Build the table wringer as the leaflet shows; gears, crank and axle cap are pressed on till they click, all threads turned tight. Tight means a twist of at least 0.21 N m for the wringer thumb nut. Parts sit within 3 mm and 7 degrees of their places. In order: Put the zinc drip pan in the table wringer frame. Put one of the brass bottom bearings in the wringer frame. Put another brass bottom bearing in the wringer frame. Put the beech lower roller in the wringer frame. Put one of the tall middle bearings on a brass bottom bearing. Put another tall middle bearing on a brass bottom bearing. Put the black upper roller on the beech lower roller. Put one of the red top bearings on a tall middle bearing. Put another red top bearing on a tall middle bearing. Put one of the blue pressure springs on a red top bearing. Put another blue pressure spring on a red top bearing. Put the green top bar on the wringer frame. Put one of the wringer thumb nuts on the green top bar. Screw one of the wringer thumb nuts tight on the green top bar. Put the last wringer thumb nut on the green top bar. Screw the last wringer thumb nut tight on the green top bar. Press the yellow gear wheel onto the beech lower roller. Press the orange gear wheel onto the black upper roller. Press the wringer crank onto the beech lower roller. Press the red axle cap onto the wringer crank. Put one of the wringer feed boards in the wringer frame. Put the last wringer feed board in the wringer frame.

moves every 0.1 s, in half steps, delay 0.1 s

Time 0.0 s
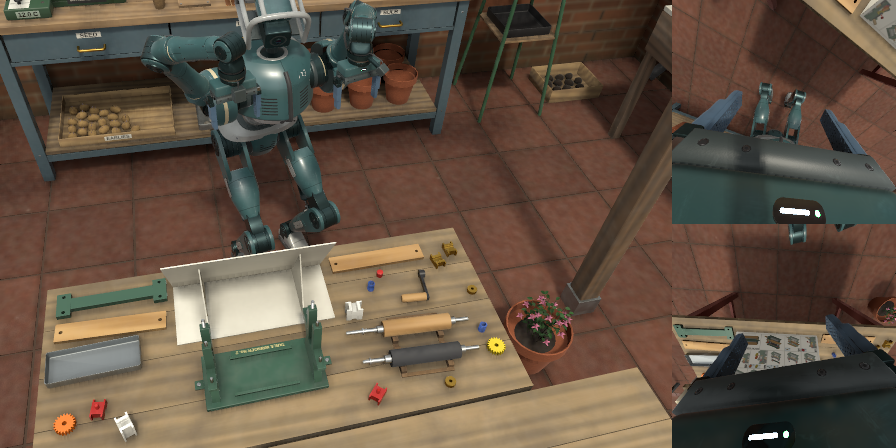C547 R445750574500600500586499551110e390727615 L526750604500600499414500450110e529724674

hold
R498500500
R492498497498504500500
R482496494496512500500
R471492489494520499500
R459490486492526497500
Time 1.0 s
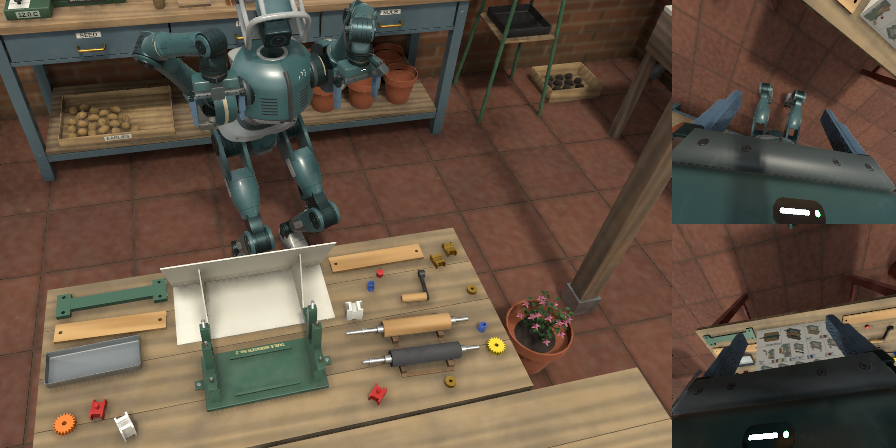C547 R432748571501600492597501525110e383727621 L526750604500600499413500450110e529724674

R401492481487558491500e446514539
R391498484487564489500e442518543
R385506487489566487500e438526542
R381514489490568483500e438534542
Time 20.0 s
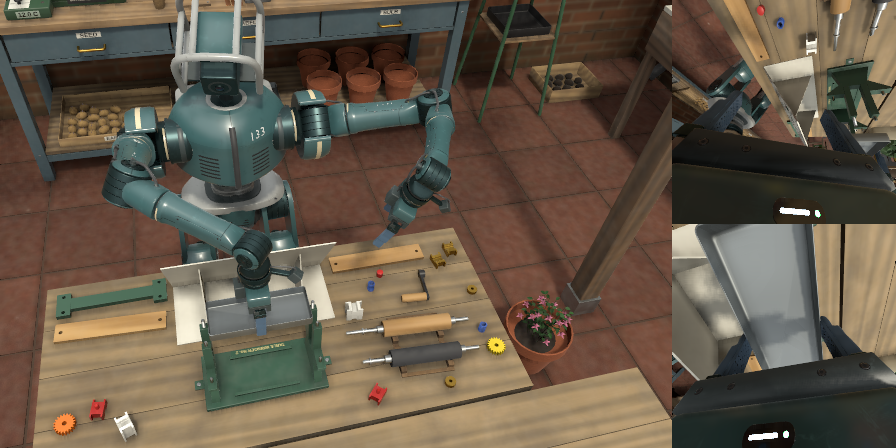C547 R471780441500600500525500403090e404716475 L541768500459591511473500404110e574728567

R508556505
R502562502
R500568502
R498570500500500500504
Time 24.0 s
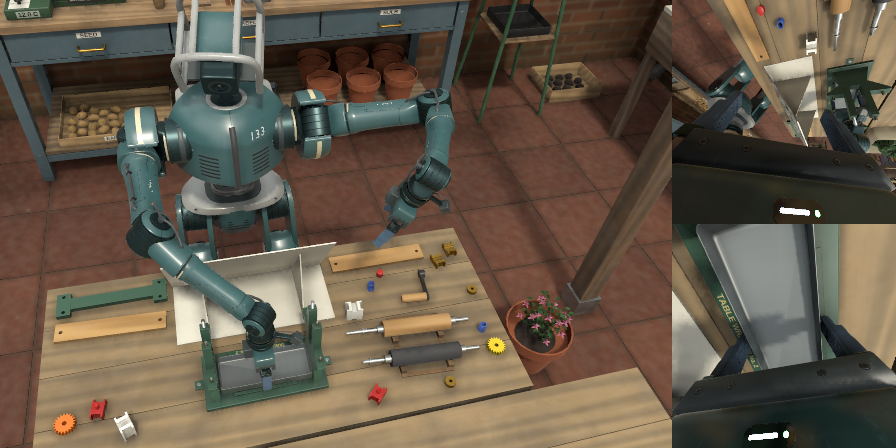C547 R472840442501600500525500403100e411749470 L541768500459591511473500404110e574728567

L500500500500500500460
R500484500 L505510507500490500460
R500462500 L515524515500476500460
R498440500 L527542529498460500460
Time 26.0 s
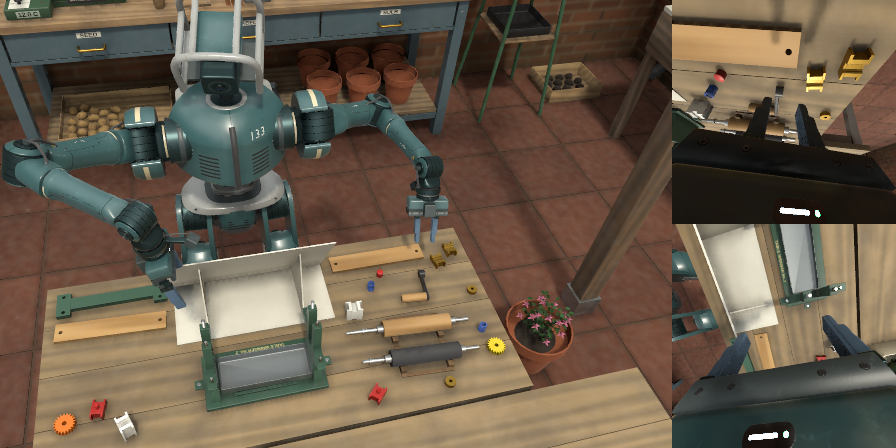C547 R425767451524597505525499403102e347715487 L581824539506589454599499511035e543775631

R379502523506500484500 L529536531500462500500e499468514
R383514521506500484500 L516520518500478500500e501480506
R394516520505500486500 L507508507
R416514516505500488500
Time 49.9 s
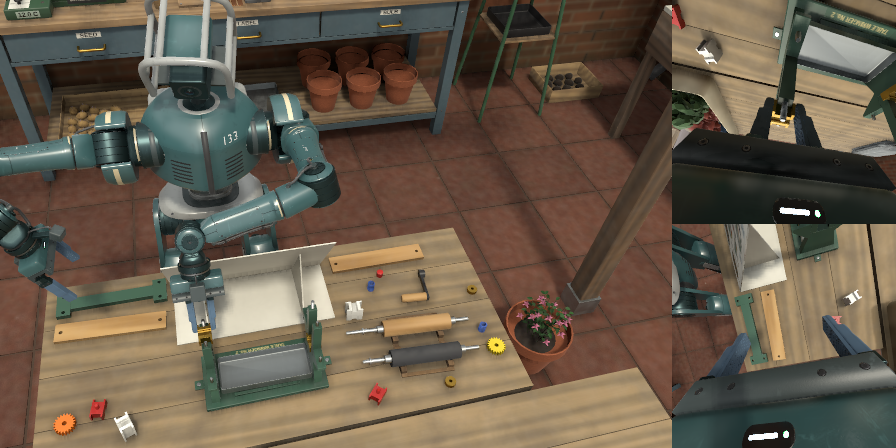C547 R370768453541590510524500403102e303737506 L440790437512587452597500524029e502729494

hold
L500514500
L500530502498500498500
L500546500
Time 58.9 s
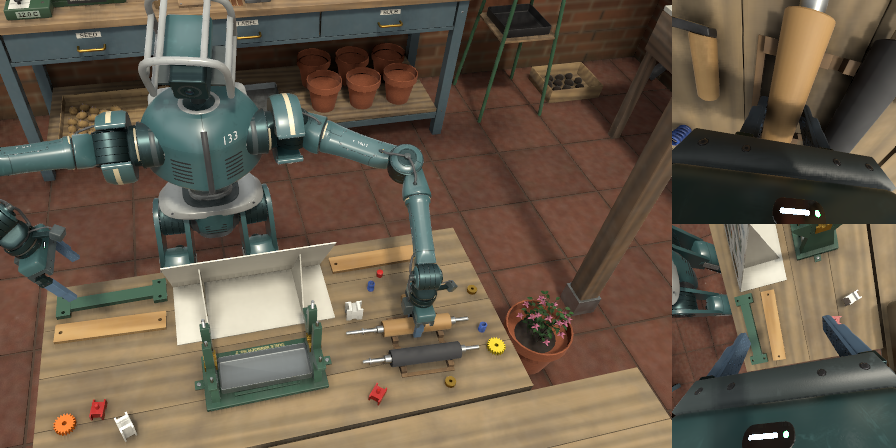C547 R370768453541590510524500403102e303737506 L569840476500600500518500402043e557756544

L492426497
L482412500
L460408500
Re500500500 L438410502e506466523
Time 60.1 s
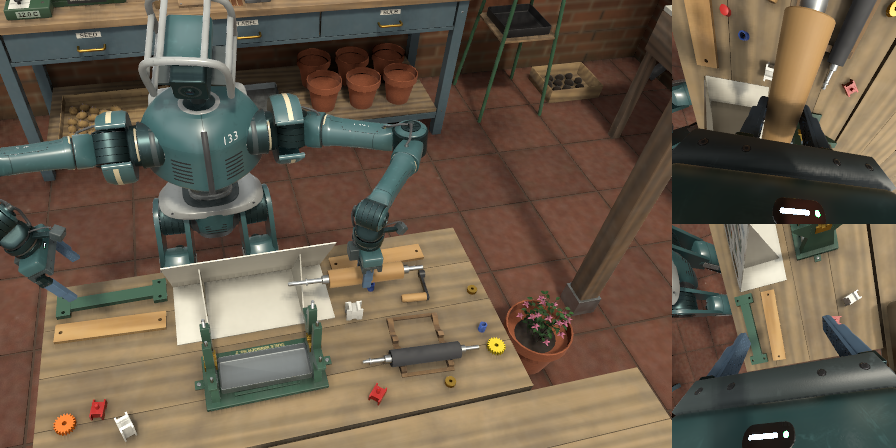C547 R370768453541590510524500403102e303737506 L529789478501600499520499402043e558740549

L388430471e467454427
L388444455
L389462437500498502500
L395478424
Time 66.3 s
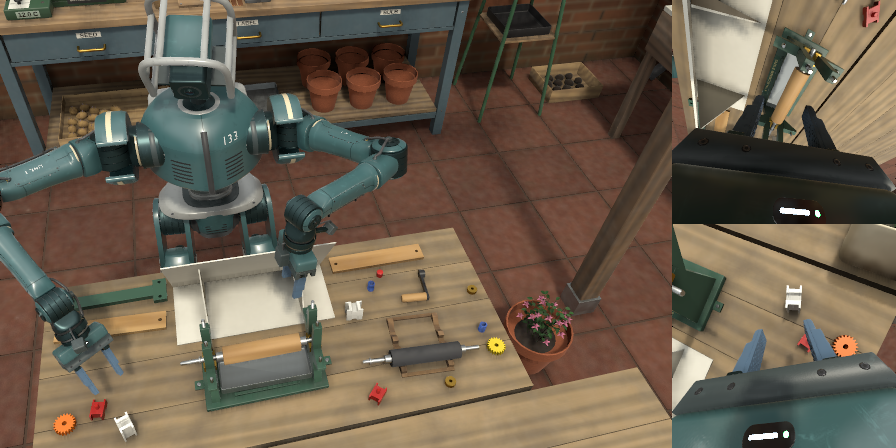C547 R388819415541583462433499426054e315743487 L490772459488599490543496410054e542730519

R518548464496528496500e533526467 L587458577492478517500
R508526479496516496500e520512482 L591478581492476519500
Re505504494 L591496583492476519500
R500498498500502500500 L587508577492476517500
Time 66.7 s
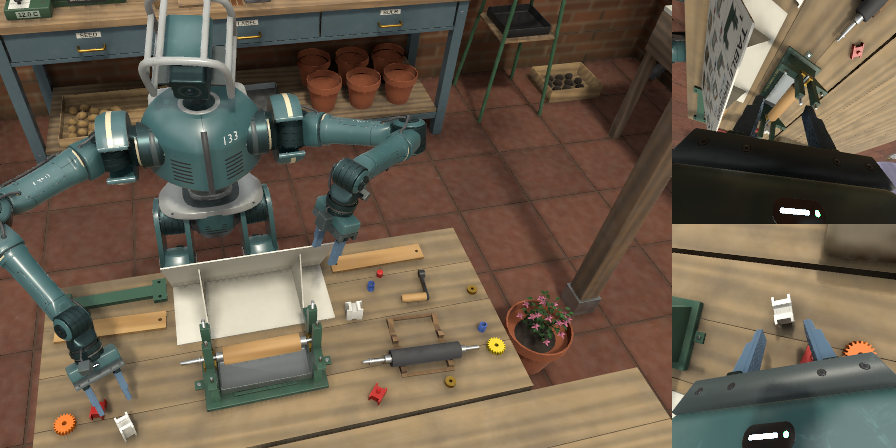C547 R391829409536581454421500439054e322748479 L508765476477595480557497418054e556733545

L580514570493478515500
L563514554495484512500
L543510538497490510500
L522506520498494504500
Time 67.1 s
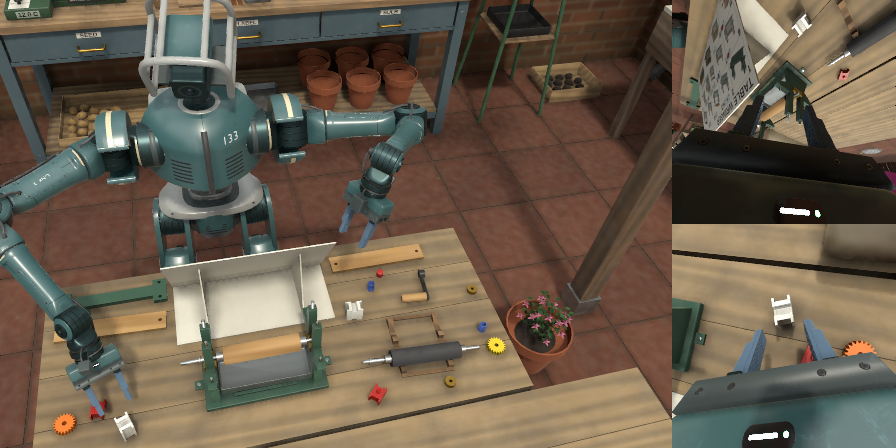C547 R391828409536581454421500439054e322747479 L524767489471591472568499427054e560742570

hold
L502500500500500500500
hold
hold
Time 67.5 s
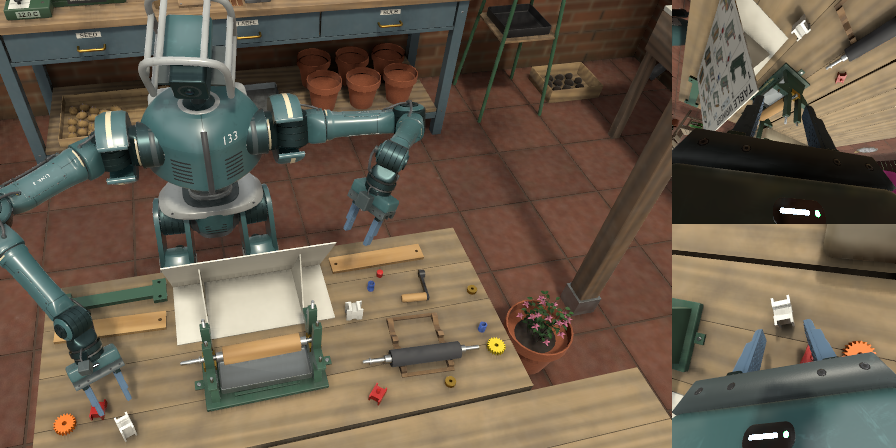C547 R391828409536581454421500439054e322747479 L525768491470591471570500428054e560744575

hold
hold
hold
L498502498
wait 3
R507516491500502500500
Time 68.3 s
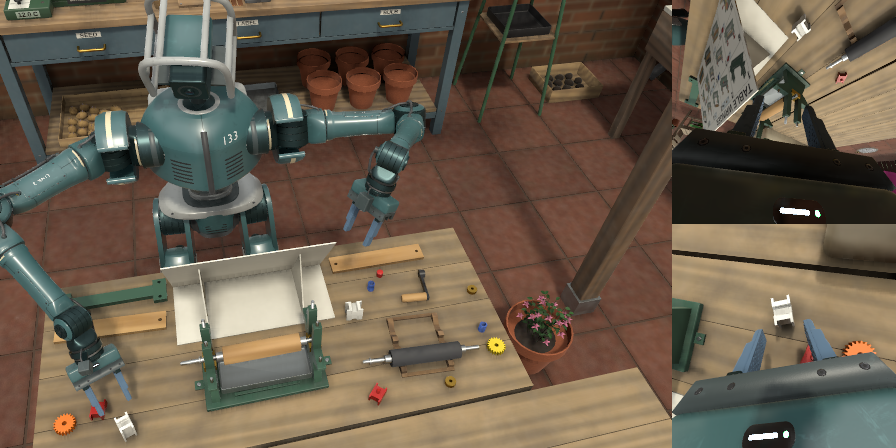C547 R391828409536581454421500439054e322747479 L525768490470591471570500428054e560744575

R514530481498504500500
R514534479498504502500
R512528481
R511524485500502500500
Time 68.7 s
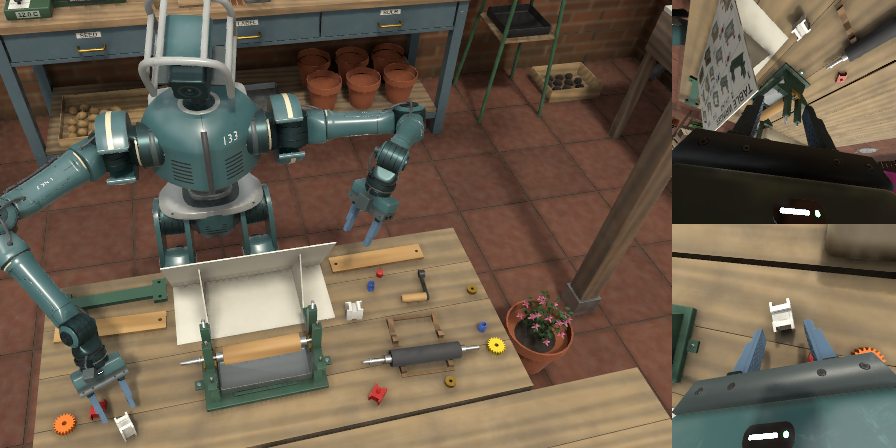C547 R393833406534581452420499441054e326750476 L525768490470591471570500428054e560744575

R509522487
R505514492
hold
hold
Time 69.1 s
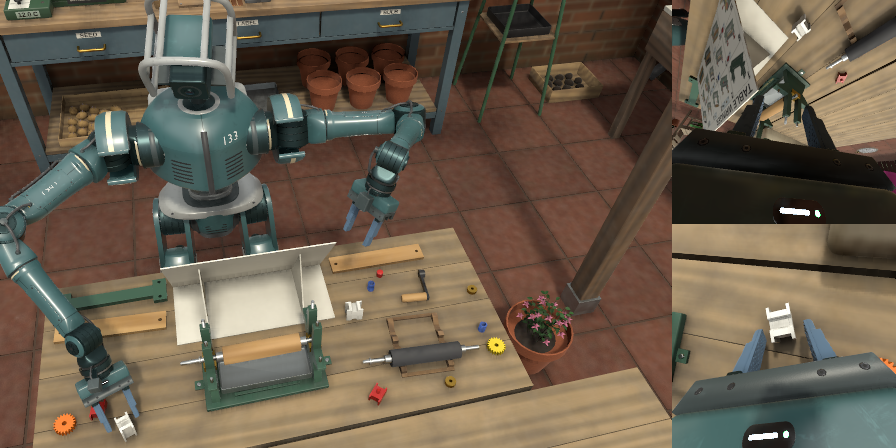C547 R395837403534581452419499441054e330753474 L525768490470591471570500428054e560744575

R500500500500500500460
R500500500500500500460
R500500500500500500460
R500500500500500500460
R500500500500500500465
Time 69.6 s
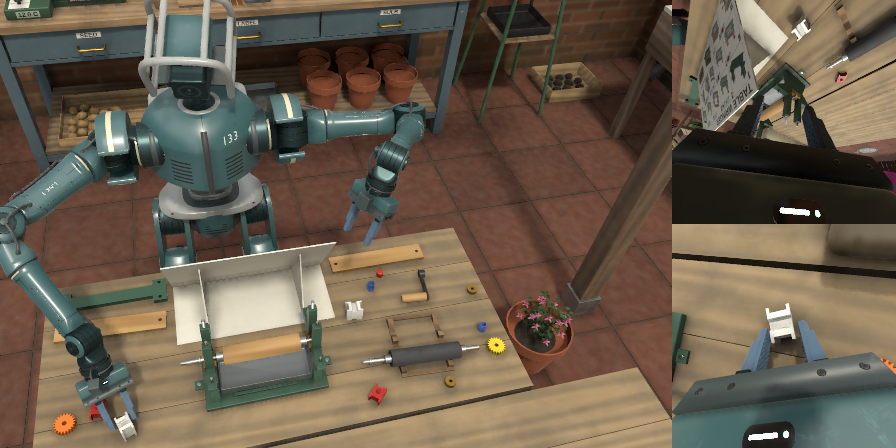C547 R395837403534581452419499441035e330753474 L525768490470591471570500428054e560744575

hold
hold
hold
R502476500
R508452505
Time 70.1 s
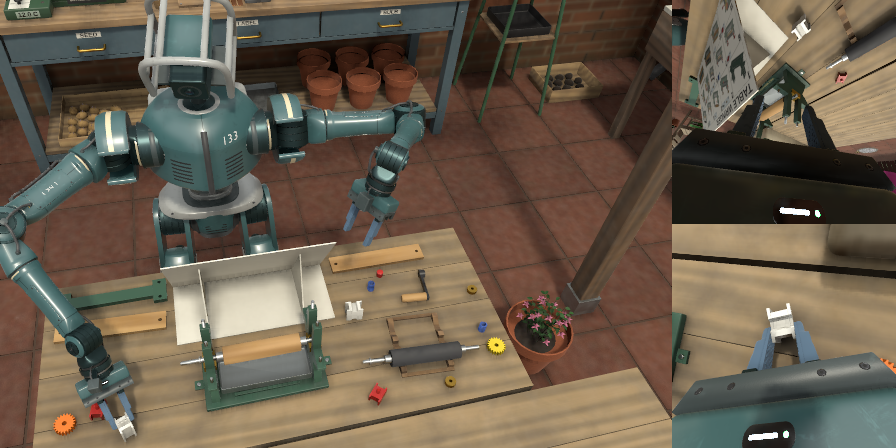C547 R395837403534581452419499441029e330753474 L525768490470591471570500428054e560744575

R526430519500506500500
R549422537500512500500e496466504
R566412546500516500500e509462495
R573410551500516500500
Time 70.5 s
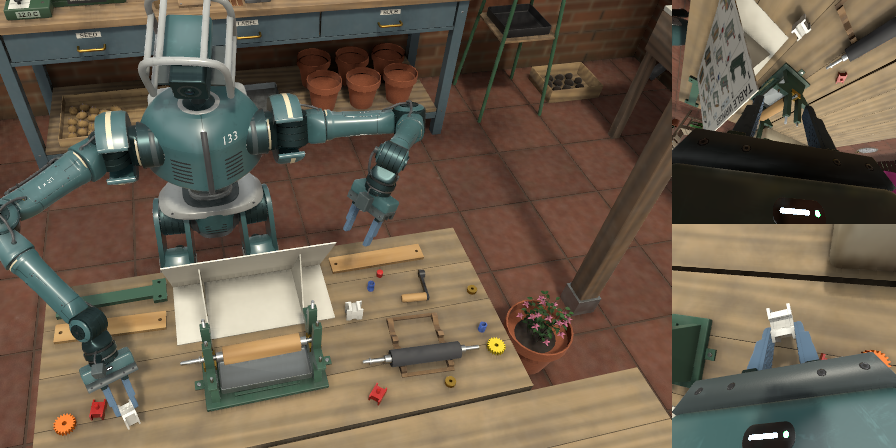C547 R400825407532581451417499445029e328747475 L525768490470591471570500428054e560744575

R575410553500518500500
R575410553500518500500
R575412553500518500500
R577412554502516500500e563450476
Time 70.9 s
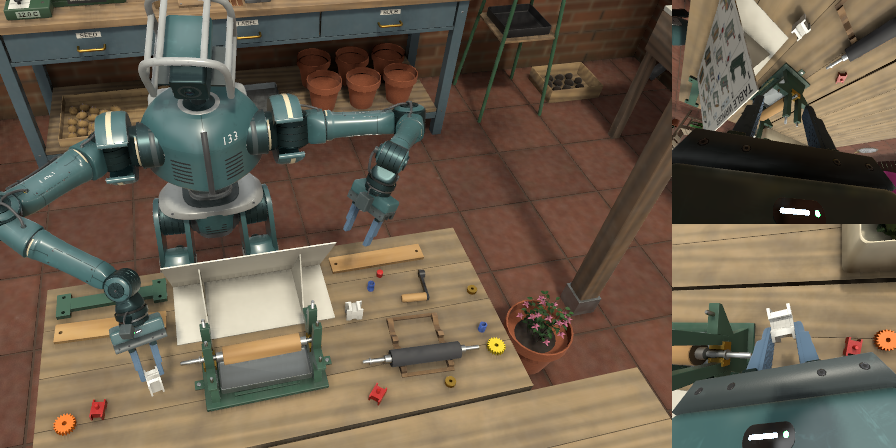C547 R416805418525581446410499456029e333740472 L525768490470591471570500428054e560744575

R575412553502516500500e570442479
R575412553500518500500
R569418551500518500500
R562432544500514500500
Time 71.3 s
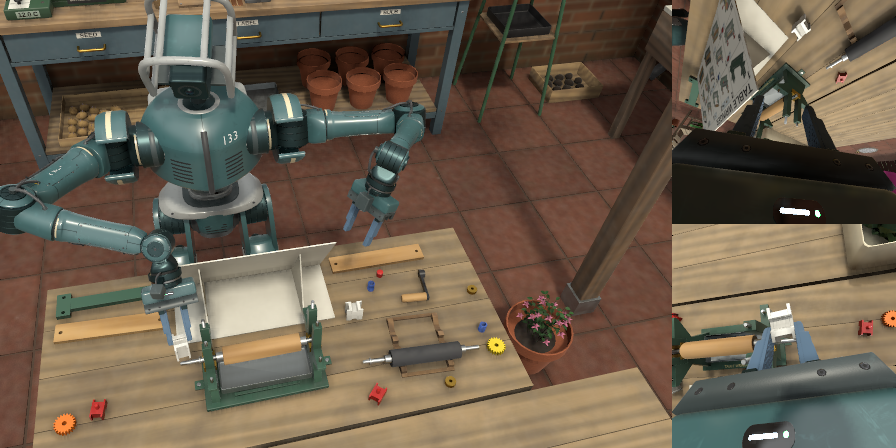C547 R431787430518581444405499468029e347729468 L525768490470591471569500428054e560744575

R542474528500508500500
R521514514500504500500
R506522503
hold
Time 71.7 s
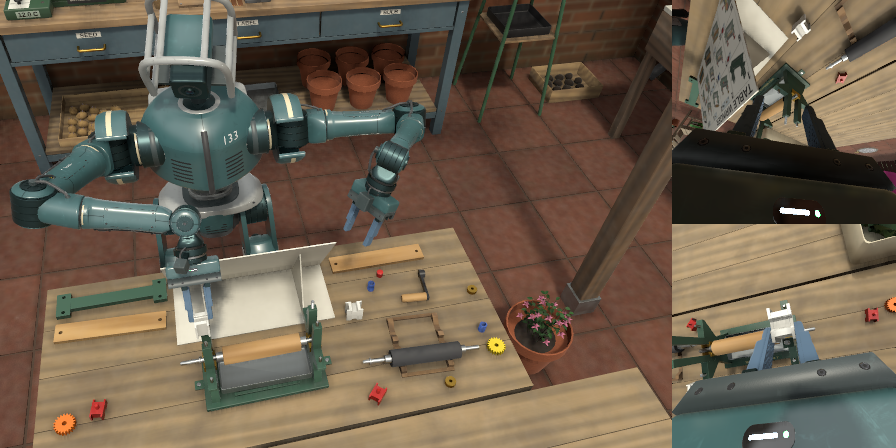C547 R441780436514581443403499475029e358725466 L525768490470591471570500428054e560744575

hold
hold
R500504500
R500508500
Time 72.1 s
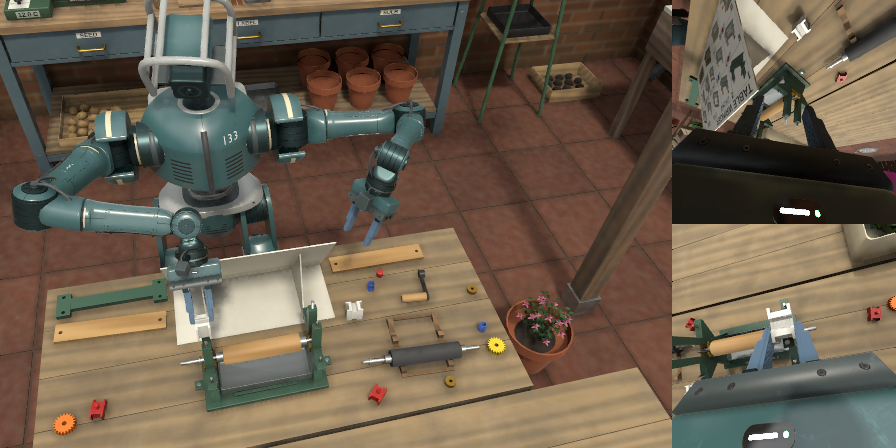C547 R441781436514581443403499475029e358725466 L525768490470591471570500428054e560744575

R500512500
R500512498
R502512498500500498500
R502512500
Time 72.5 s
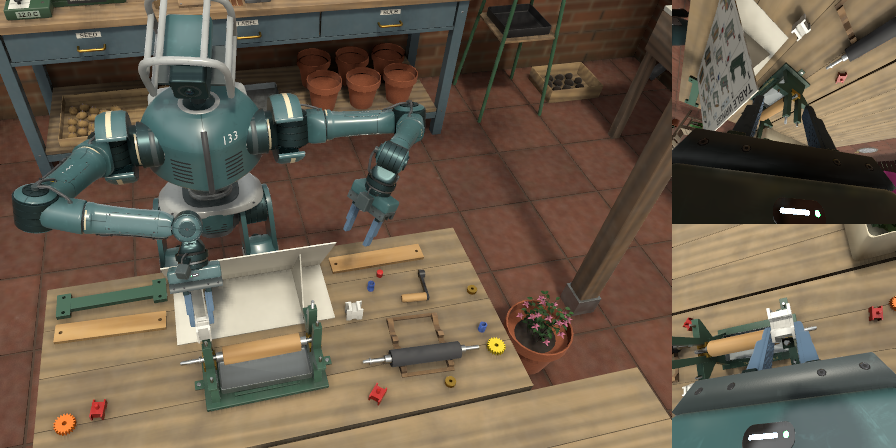C547 R441783436514581443403499475029e359726465 L525768490470591471570500428054e560744575

R500512500
R500510500
R500510500e502498500
R500510500
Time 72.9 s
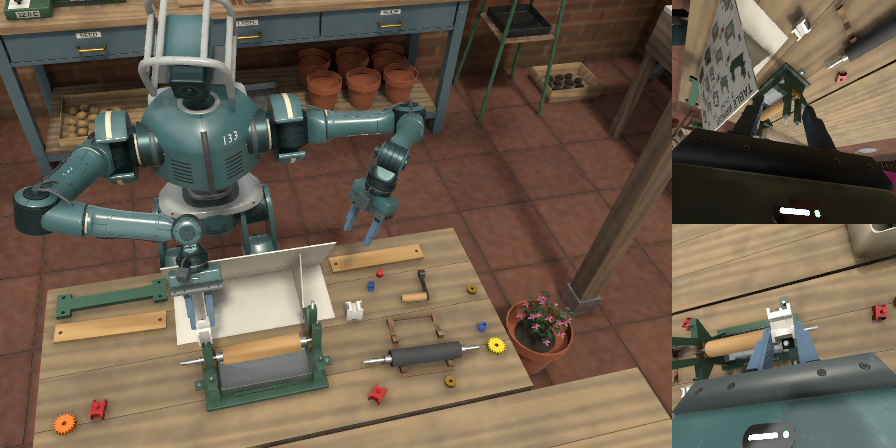C547 R441786436515581443403500475029e359728465 L525768490470591471570500428054e560744575

hold
hold
hold
R500516500
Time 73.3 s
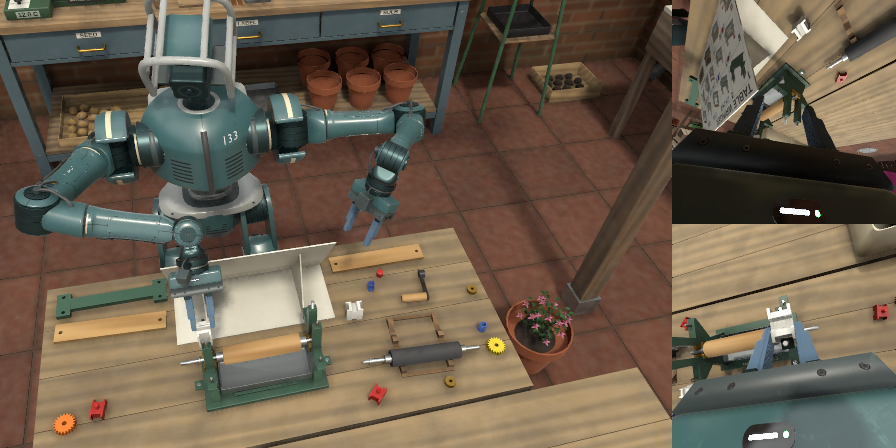C547 R441787436515581443403500475029e359728465 L525768490470591471570500428054e560744575

R500534500
R500550500
R500556500
R500560500
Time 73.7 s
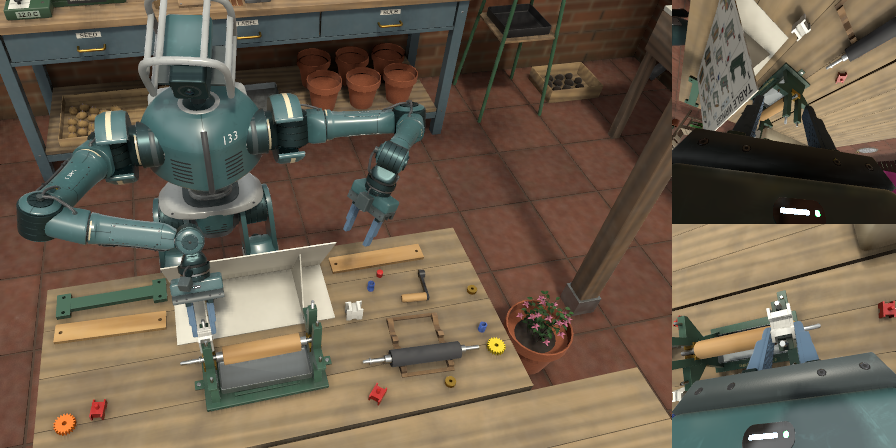C547 R441794436515581443403500475029e359731464 L525768490470591471570500428054e560744575

R500558500
R498548500e506518497
R498534500e508510499
R500524500500500502500e504508498
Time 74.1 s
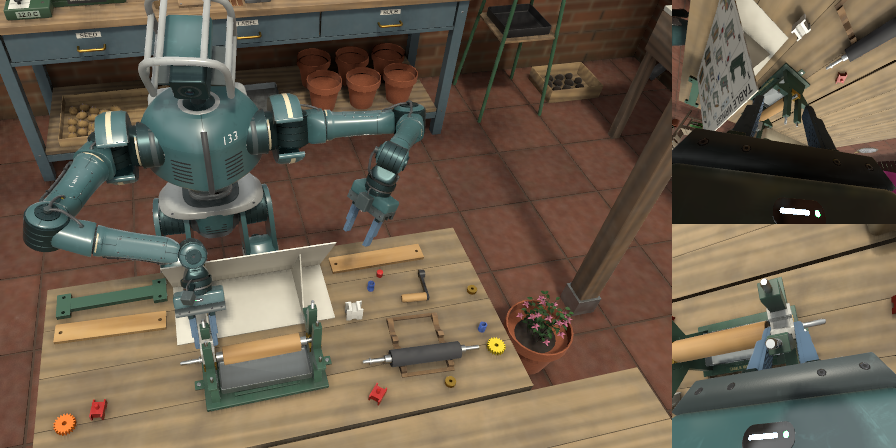C547 R441805436515581443403500475029e361737463 L525768490470591471570500428054e560744575

R500520500
R500512500
hold
hold
R500500500500500500500
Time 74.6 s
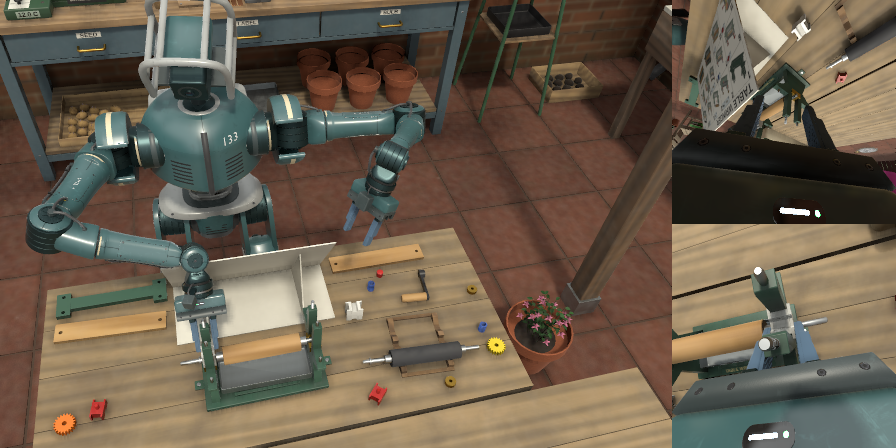C547 R441808436514581442403499475029e362739462 L525768490470591471570500428054e560744574

hold
hold
hold
R500500500500500500511
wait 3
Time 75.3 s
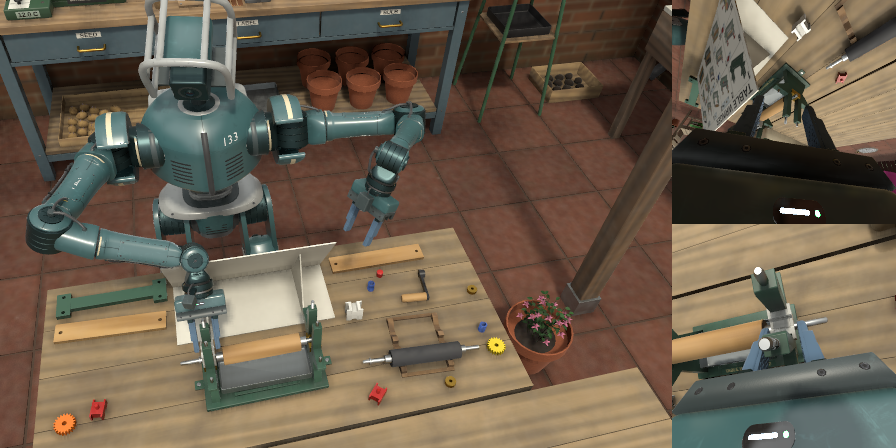C547 R441808436514581442403499475040e362739462 L525768490470591471570500428054e560744575

hold
R499486506 L504518500500504502500
R497466512 L508540499498512504500
R496442520 L514570497497520506500
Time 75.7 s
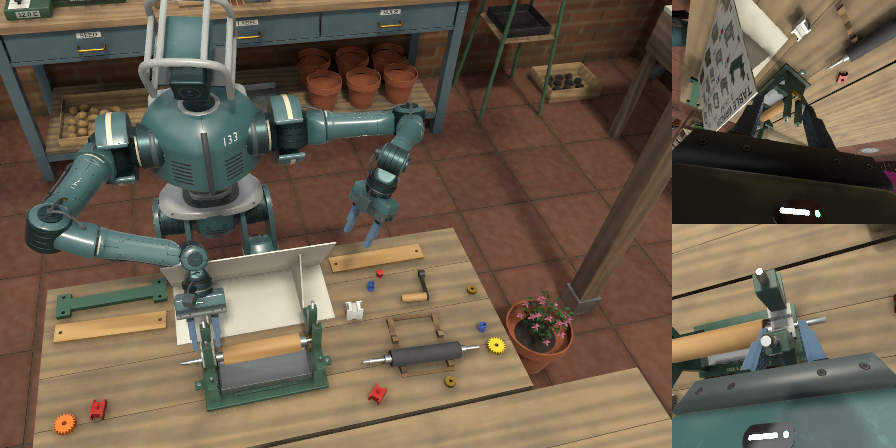C547 R441807437514580442403499475040e362738463 L526770490468590471568500427054e560745575

R494428524 L518596496495528508500
R492422523502500500500e485452513 L522614496495534510500
R492422523e483452514 L522622496495536510500
R482424522502496500500e472454519 L524624496493536509500
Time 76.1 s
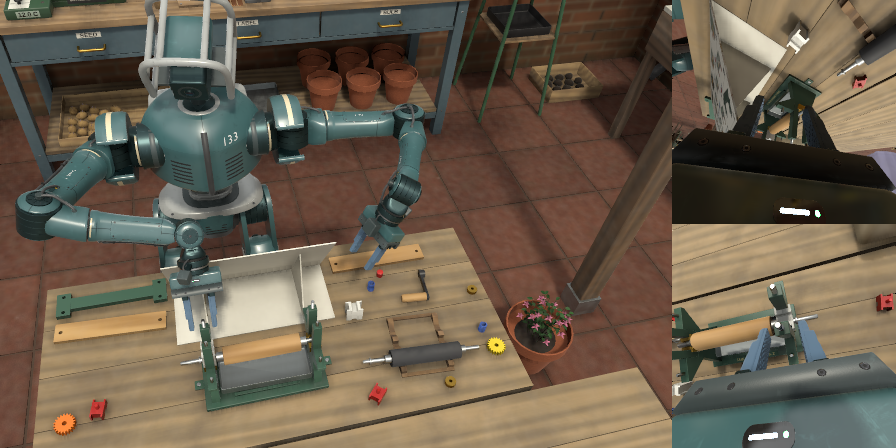C547 R439791441514581443403499475040e359731464 L530791489458587477551502414054e560747577

R468428521502494502500e454464522 L524626496493536509500
R440428516504488502500e423472533 L524618496493534509500
R414434514506482503500 L520608496495532510500
R397440510508478505500 L516584498495526506500
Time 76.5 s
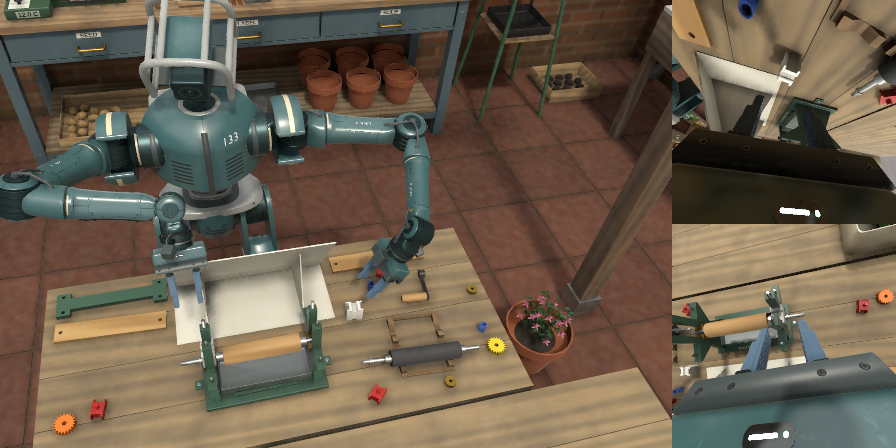C547 R430776445517582446405499468040e349723469 L535817488446583485527501404054e561750570

R389446509508476505500 L510560499496518504500
R382456511510474505500 L508532499498510502500
R376470510510474505500
R374488510510474505500
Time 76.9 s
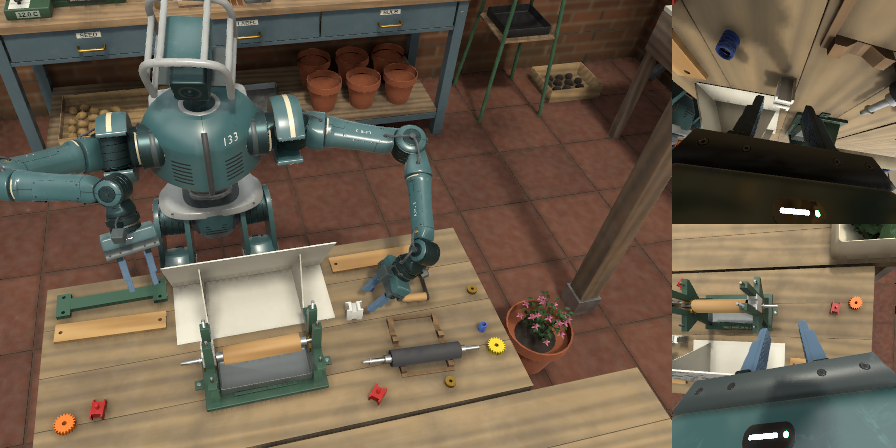C547 R406765448523586454412498452040e322726484 L537828488442581491516500401054e560754562

R374502510510474505500
R380514511509474507500
R391518510507476507500
R413518508506482505500
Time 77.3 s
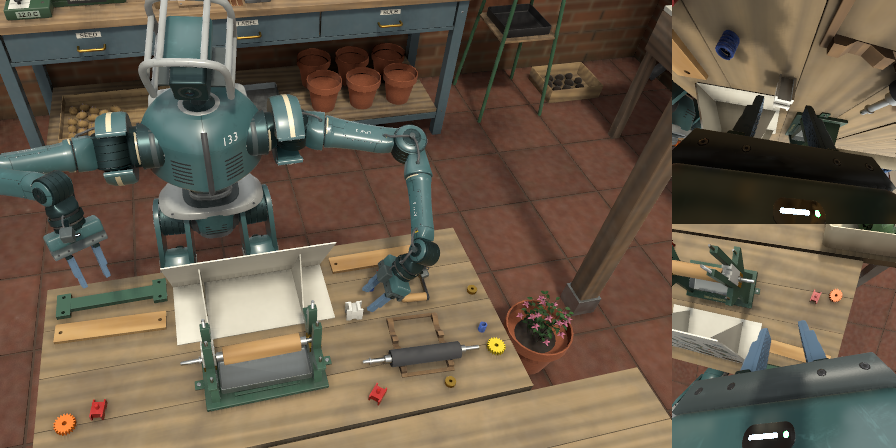C547 R381766450528589465423499436040e304739503 L537827488442581490516500401054e560754562

R439514504504488502500
R470508503502494502500
R490502501502498502500
R498500500
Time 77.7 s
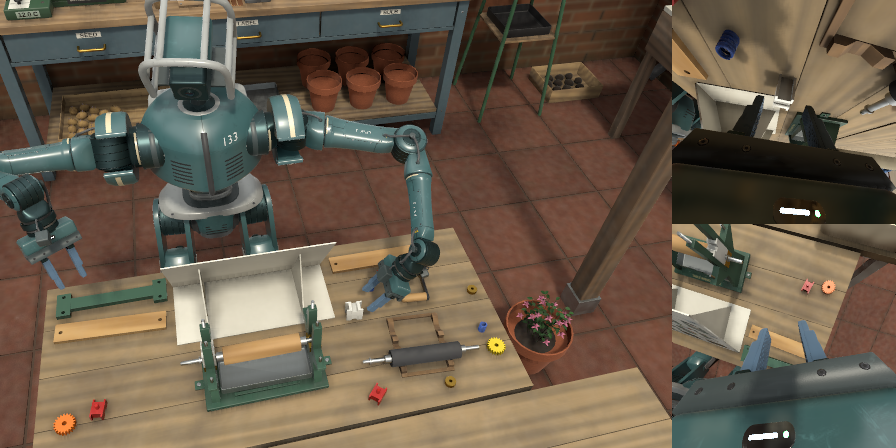C547 R370768451529590469428500430040e299745513 L537827488443581490516500401054e560754562

hold
L498500500
L490512499
L482526496498502500500
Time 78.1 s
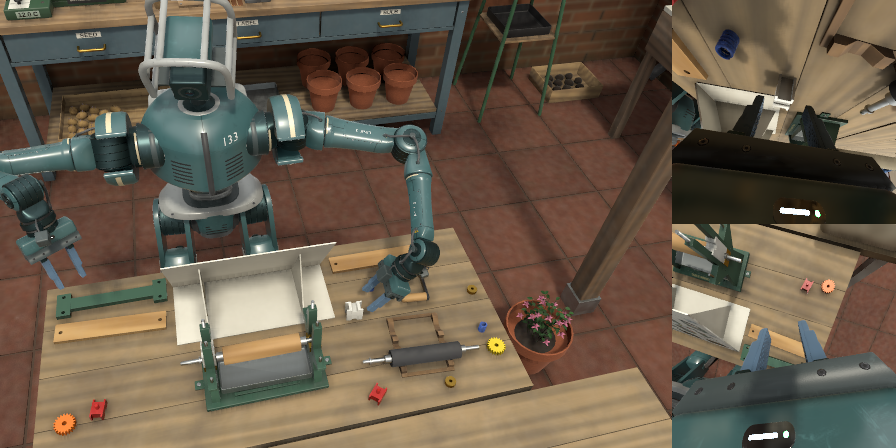C547 R370768451529591470428500430040e299745513 L537828488443581490516500401054e560754562

L478532496
L480530498500502500500
L482526498
L482524496
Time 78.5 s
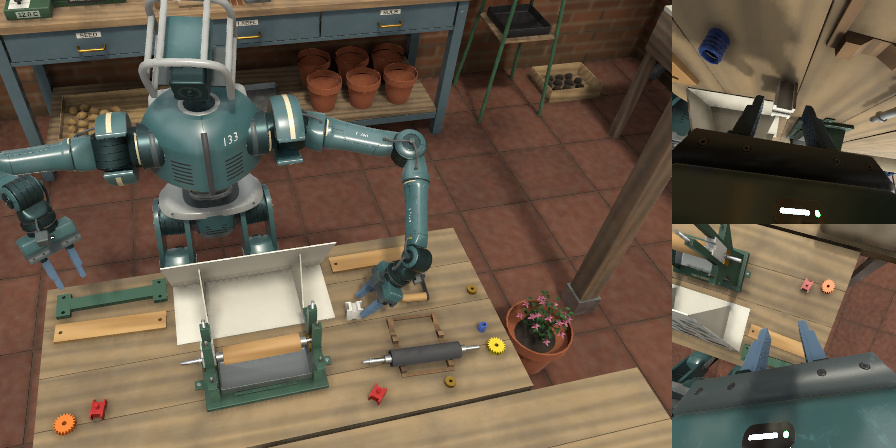C547 R370768451529591470428500431040e299745513 L533834487442581491514499401054e560756560

L488516499
hold
hold
L500500500500500500460
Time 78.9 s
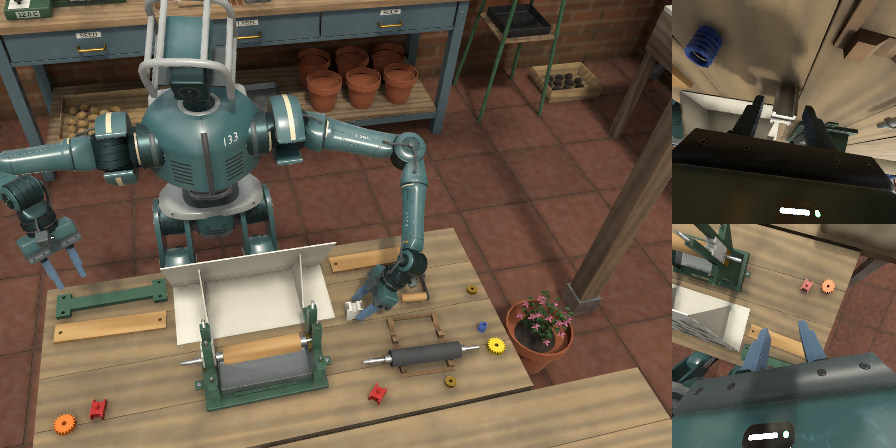C547 R370768451529591470428500431040e299745513 L531837487442581491514499401054e560757559

L500500500500500500460
L500500500500500500460
L500500500500500500460
hold
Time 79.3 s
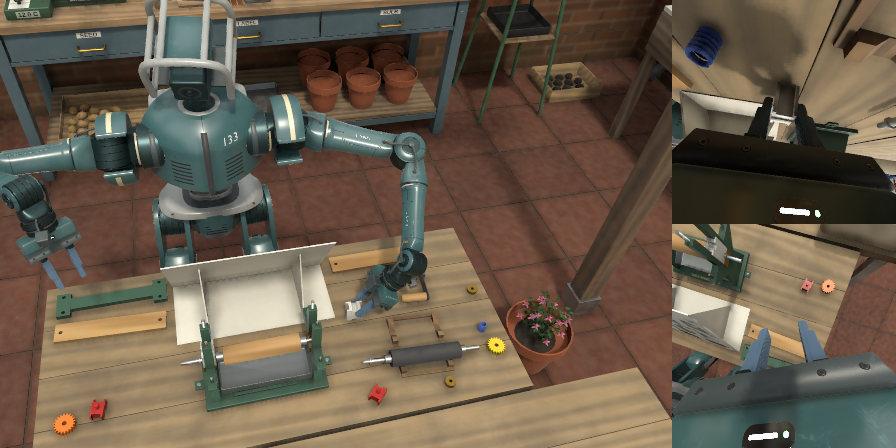C547 R370768451529591470428500431040e299745513 L530837487442581491514499401029e560757559

hold
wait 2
L500478498e502486502
L501454494500496500500
L500426474500484500500
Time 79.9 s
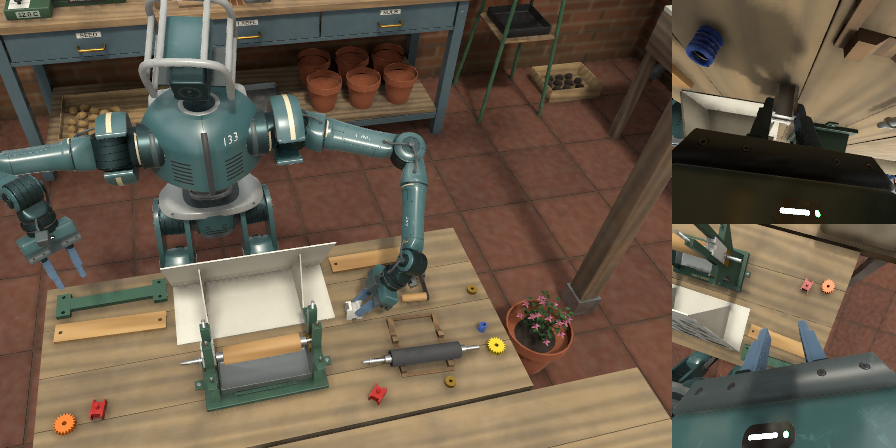C547 R370768451529591470428500431040e299745513 L530835487442581491514499401029e560756559

L498410456500472500500
L498398440500462502500
L498394432500456502500
L499392430500452500500
